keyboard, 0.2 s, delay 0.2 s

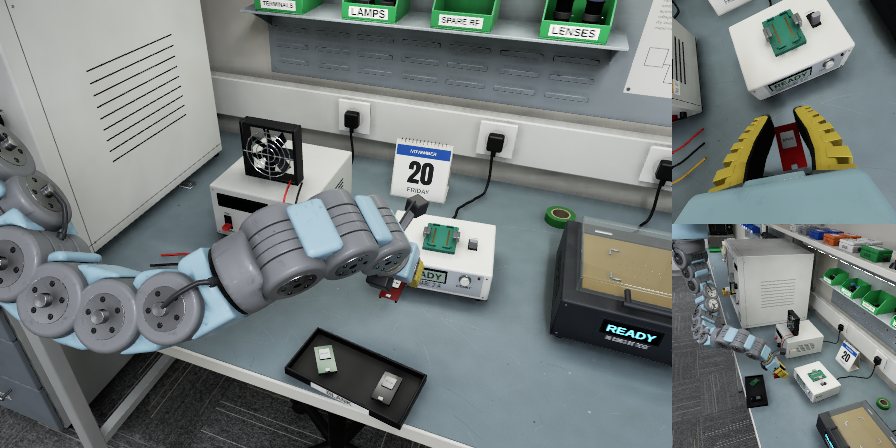R 101 563 644, 25 78 57, 91 1 -42, 28. Base. Camera 672, 0 58 81, 100 0 0

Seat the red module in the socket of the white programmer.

> d24 r5 w38 q2 x5
